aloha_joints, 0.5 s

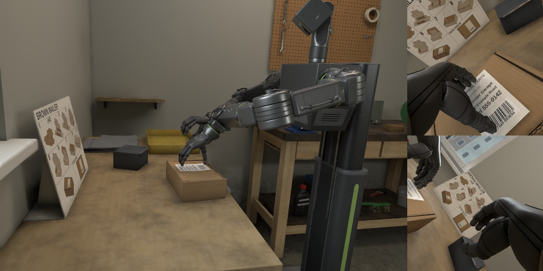R joints 34 69 -63 131 -19 -38 72, 494 -180 952, 64 11 -76, 65 45 61, 31, tips 13 18 104, 18 61 105, 3 61 105, -10 61 102, -23 63 92. L joints 79 25 -101 109 36 -75 95, 502 2 893, 2 -7 -100, -100 2 -2, 73, tips 13 4 105, 18 -82 105, 3 -82 106, -10 -83 102, -23 -83 88. Torso joints 731. Base. Camera 700 1028 1221, -21 -95 -21, -98 21 5
[1.377, 0.429, -1.756, 1.895, 0.632, -1.313, 1.665, 0.91, 0.013, 0.004, 0.105, 0.018, -0.082, 0.105, 0.003, -0.082, 0.106, -0.010, -0.083, 0.102, -0.023, -0.083, 0.088, 0.591, 1.205, -1.106, 2.288, -0.323, -0.659, 1.250, 0.38, 0.013, 0.018, 0.104, 0.018, 0.061, 0.105, 0.003, 0.061, 0.105, -0.010, 0.061, 0.102, -0.023, 0.063, 0.092, 0.731, 0.000, 0.000, 0.000]

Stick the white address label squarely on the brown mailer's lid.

[1.365, 0.414, -1.810, 1.860, 0.600, -1.263, 1.693, 0.91, 0.012, 0.004, 0.105, 0.018, -0.082, 0.106, 0.003, -0.082, 0.106, -0.010, -0.083, 0.102, -0.024, -0.083, 0.089, 0.593, 1.202, -1.106, 2.280, -0.319, -0.654, 1.248, 0.39, 0.013, 0.018, 0.104, 0.018, 0.061, 0.105, 0.003, 0.062, 0.105, -0.010, 0.062, 0.102, -0.023, 0.062, 0.092, 0.731, 0.000, 0.000, 0.000]
